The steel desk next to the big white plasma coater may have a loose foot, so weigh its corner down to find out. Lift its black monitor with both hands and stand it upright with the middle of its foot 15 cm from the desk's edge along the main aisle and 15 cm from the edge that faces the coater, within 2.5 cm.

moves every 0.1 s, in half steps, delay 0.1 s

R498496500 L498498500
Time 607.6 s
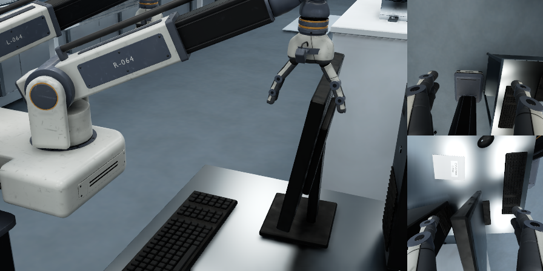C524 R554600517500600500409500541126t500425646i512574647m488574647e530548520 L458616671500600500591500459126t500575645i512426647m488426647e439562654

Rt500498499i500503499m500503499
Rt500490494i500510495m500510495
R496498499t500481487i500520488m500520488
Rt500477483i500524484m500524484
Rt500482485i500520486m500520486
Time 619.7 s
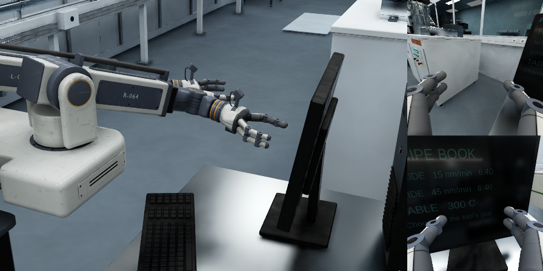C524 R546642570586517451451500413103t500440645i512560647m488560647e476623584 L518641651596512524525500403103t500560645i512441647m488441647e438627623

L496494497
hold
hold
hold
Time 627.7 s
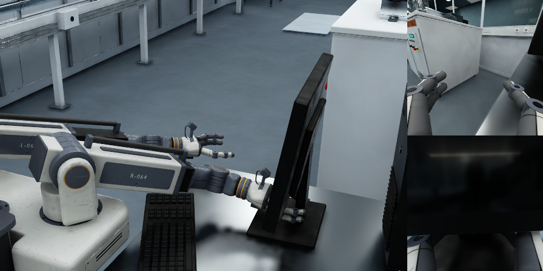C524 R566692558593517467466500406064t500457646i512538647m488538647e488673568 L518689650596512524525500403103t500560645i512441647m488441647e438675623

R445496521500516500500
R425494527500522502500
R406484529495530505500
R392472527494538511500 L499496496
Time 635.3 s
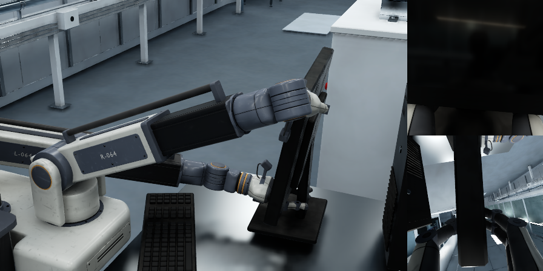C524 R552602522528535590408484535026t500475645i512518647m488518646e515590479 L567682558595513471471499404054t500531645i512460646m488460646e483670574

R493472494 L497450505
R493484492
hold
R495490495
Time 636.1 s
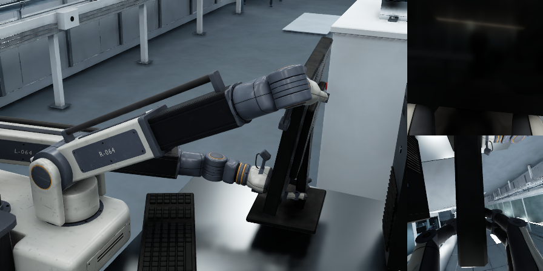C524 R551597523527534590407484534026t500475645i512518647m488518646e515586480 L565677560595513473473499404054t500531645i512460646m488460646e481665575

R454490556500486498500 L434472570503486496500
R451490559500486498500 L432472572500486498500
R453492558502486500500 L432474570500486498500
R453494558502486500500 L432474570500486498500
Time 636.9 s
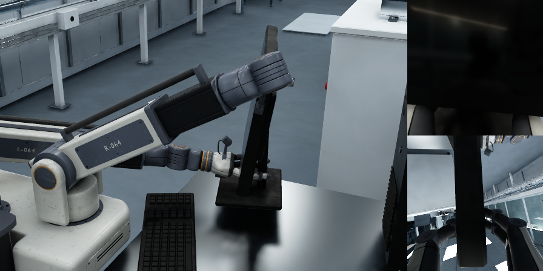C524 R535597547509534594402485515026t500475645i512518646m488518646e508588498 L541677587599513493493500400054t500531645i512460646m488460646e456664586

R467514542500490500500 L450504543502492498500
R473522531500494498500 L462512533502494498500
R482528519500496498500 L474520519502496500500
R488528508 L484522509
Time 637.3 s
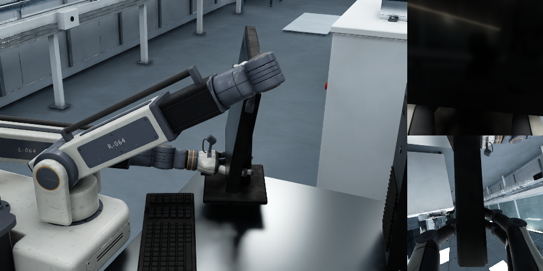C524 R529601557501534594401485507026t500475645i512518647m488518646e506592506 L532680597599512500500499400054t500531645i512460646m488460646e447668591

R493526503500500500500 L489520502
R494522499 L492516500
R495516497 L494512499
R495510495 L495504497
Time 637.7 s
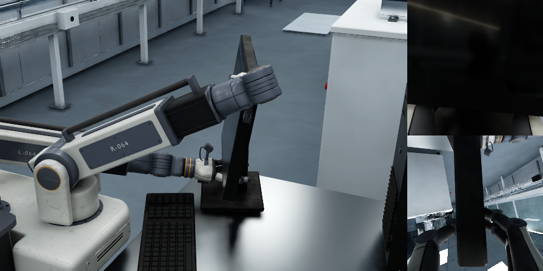C524 R528608559500534594401484505026t500475645i512518647m488518646e505597508 L530688599599513501502499400054t500531645i512460646m488460646e446673592

L495500497
R497504495
hold
L495498495500500500500
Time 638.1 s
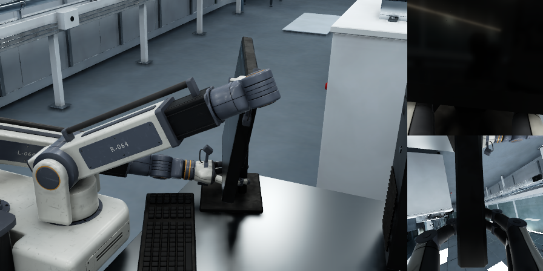C524 R527609559500533594401485506026t500475645i512518647m488518646e505599508 L530688599599512501501500400054t500531645i512460646m488460646e446674592

hold
L497500493
L497500493
Rt500515495i500488496m500489496 L499508494t500485496i500513499m500513499
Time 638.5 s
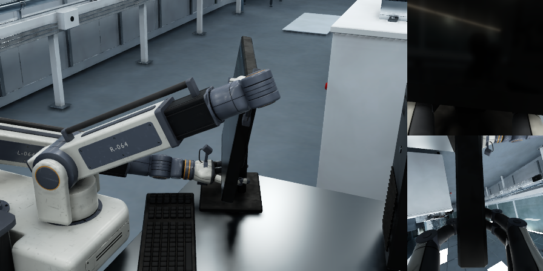C524 R527609559500533594401485506026t500475645i512518647m488518646e505599508 L530688599599512501501500400054t500530645i512459646m488459646e446675592

Rt500500499i500499500m500499500 L499510494t500501500i500501500m500501500
Rt500499500i500501500m500501500 Lt500502500i500499500m500499500
Rt500497500i500502500m500502500 L497512493t500503500i500498500m500498500
R499498496500500500500t500497500i500503499m500503499 Lt500504500i500498500m500498500
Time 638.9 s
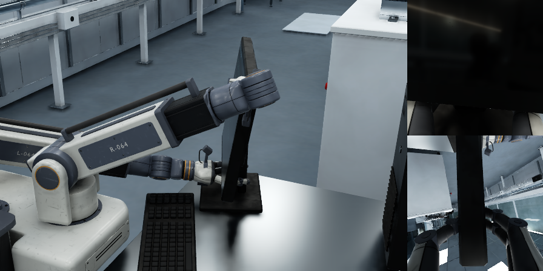C524 R527609559500534594401485506030t500474645i512520647m488520647e505599508 L530689599599511501501500400058t500531645i512457647m488457646e446675592

Rt500492500i500511499m500510499 L497512495t500512500i500494500m500494500
R497496493t500484500i500520499m500520499 L493508496t500521501i500485500m500484500
R495496483500502500500t500481501i500522500m500522500 L480504498t500523500i500478499m500478499
R494496470500504500500t500488500i500515500m500515500 L464500499t500518500i500487500m500487500
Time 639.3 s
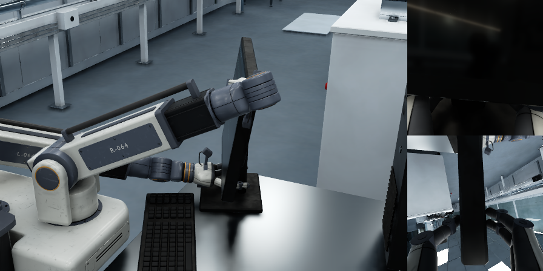C524 R527610558500534594401485506048t500465645i512530647m488530646e506600507 L530690598599512501501500400077t500543645i512450647m488449647e446676592

R494496458500508500500t500495500 L449500500i500497500m500498500
R493496443500514500500 L433498500t500504500i500504500m500505500
R492496431500520500500 L418498499i500504500
R492498423500524500500 L410492500
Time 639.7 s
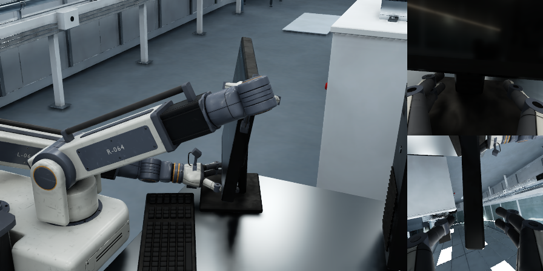C524 R527610549506534594402484512074t500454645i512545647m488544646e502600500 L520691598599512501501500400105t500560646i512438647m488438647e436676591

R492498423500528500500 L408484499
R492498433498528500500 L420478500
R492496449498522500500 L439476499
R496496469500514500500 L463482500
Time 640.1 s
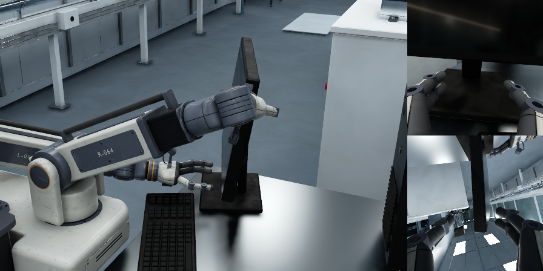C524 R526610534523534591406484530074t500454645i512545647m488544646e492600490 L502688598599512501501500400103t500561645i512440647m488441646e419673590

R499498487 L484490501
R498498498500502500500
hold
hold
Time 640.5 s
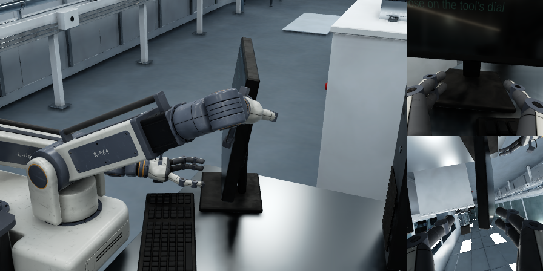C524 R526610529529534589408484536074t500454645i512545647m488544646e489600487 L498686598599512501501500400103t500561645i512440647m488441646e414671590

hold
hold
hold
hold
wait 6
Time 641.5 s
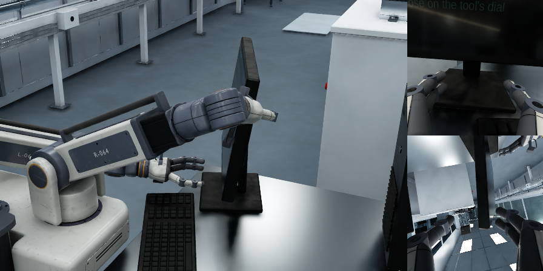C524 R526610529529534589408484536074t500454645i512545647m488544646e489600487 L498686598599512501501500400103t500561645i512440647m488441646e414671590

hold
hold
hold
hold
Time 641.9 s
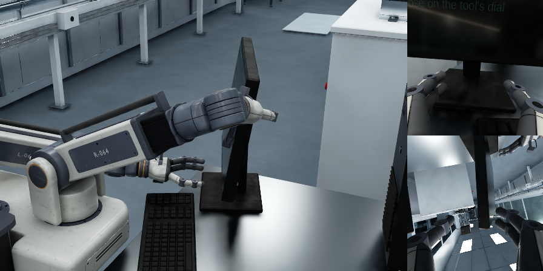C524 R526610529529534589408484536074t500454645i512545647m488544646e489600487 L498686598599512501501500400103t500561645i512440647m488441646e414671590

done
